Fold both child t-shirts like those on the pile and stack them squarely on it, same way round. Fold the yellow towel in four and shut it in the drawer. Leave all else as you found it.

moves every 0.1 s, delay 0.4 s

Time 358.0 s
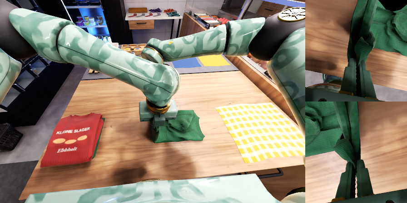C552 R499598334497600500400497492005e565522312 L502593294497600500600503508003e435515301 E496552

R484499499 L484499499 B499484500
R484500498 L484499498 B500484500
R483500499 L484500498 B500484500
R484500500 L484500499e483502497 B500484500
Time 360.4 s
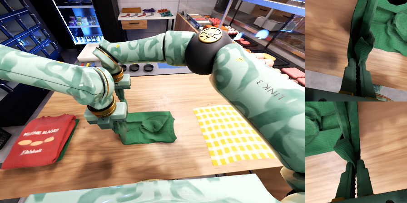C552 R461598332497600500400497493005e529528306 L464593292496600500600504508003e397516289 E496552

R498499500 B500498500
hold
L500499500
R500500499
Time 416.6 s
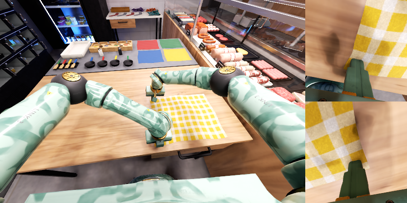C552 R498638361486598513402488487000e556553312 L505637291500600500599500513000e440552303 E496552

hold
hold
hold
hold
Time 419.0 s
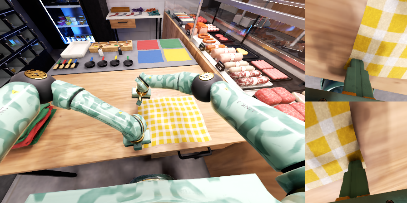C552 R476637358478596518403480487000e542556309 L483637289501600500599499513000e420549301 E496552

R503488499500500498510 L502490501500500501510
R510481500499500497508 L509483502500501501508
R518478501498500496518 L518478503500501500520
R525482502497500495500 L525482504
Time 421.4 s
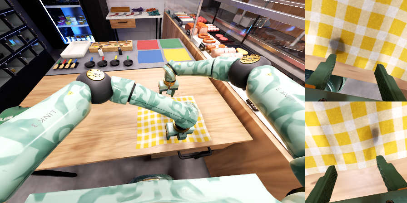C552 R522631363499600505401500487066e568545313 L528630296499600500599501513066e461548301 E496552

R500502499500500500500 L500502499
R500499500
hold
hold
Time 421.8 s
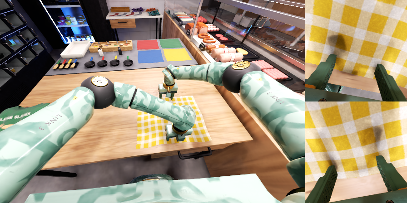C552 R522637363500600504401500487066e565549312 L528636297500600499599500513066e462552300 E496552

R500501500 L500501500
R500502500 L500502500
R500503500 L500503499
R500503499 L500503499
R500504499500500500497
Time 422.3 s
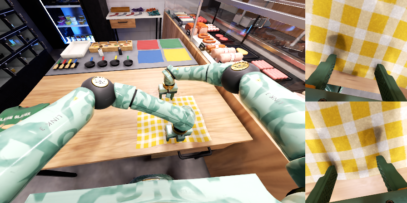C552 R522637363500600504401500487066e565550312 L528636297500600500599500513066e462553300 E496552

R500504499499500500509
R500503499
R500503499500500500495 L500503499500500499494
hold
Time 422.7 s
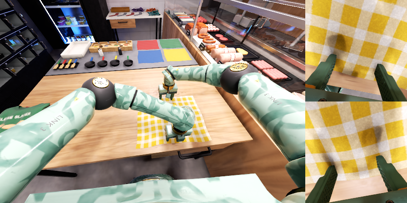C552 R522638364500600504401500487066e565551312 L528637297500600500599500513066e462553300 E496552

R500504499
hold
R500503499500500500495 L500502500500500500496
hold
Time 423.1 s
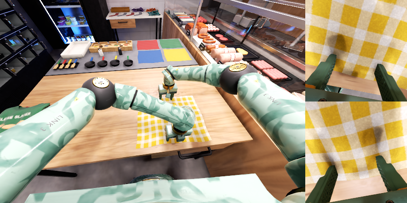C552 R522638364500600504401500487062e564551312 L528637297500600500599500513062e462553300 E496552

R501503499500500500495 L500502500500499499494
hold
R501504500500500500495 L500503500500500500495
hold
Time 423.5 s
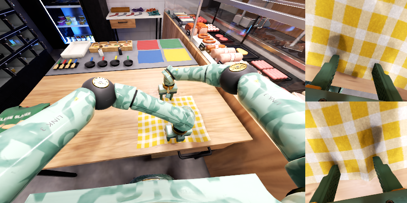C552 R522638364500600504401500487056e564551312 L528637297500600500599500513056e462553300 E496552

R500503499500500500495 L501502500500500499495
hold
R501503499500500500495 L500503500500500500495
hold
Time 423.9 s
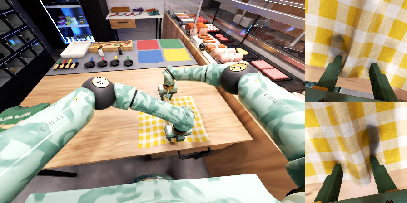C552 R522638364500600504401500487046e565551313 L528637297500600500599500513046e462553300 E496552

R500504500499500500495 L500502499500500500496
hold
R500503499500500500495 L500503500500500499494
hold
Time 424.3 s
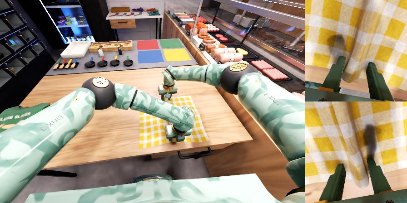C552 R522638363500600504401500487037e565551312 L528637297500600500599500513037e462553300 E496552

R501503500500500500495 L500503500500500500496
L500502500
R501504499500500500495 L500502500500500500494
L500503500
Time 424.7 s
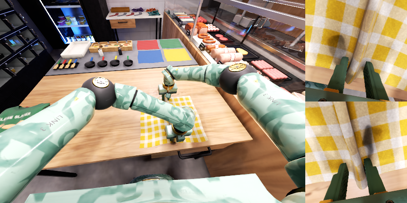C552 R522638364500600504401500487027e564551312 L528637297500600501599500513027e462553300 E496552

R501503499500500500495 L500503500499500500495
hold
R500504500500500500496 L500503500500500499496
hold
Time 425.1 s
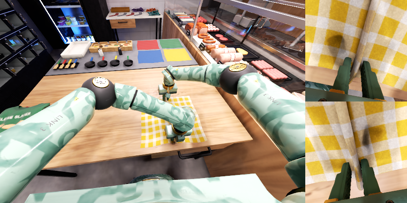C552 R522638364500600504401500487018e564551312 L528637297500600501599500513018e462553300 E496552

R500503499500500500497 L500502500500500500497
hold
R501504500 L500503500
hold
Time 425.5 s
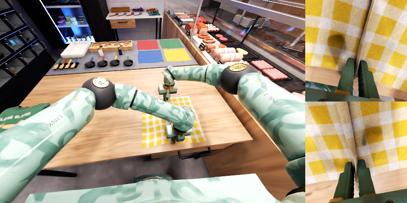C552 R522638364500600504401500487009e564551313 L528637297500600500599500513009e462553300 E496552

hold
R501503499
hold
hold
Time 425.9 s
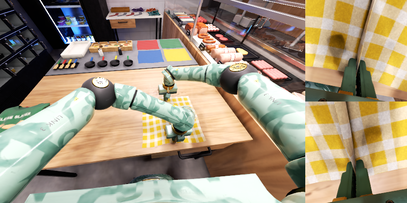C552 R522638364500600504401500487003e564551313 L528637297500600500599500513004e462553300 E496552

R501504500
L500502500
hold
L500503500
R501503499
hold
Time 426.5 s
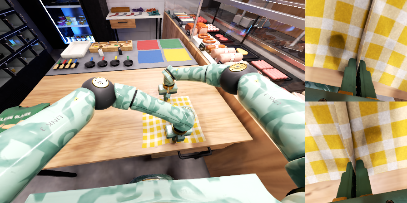C552 R522638364500600504401500487003e564551313 L528637297500600500599500513004e462553300 E496552

hold
R501504500
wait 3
R501503500
hold
hold
L500502500
R501504500
L500503500
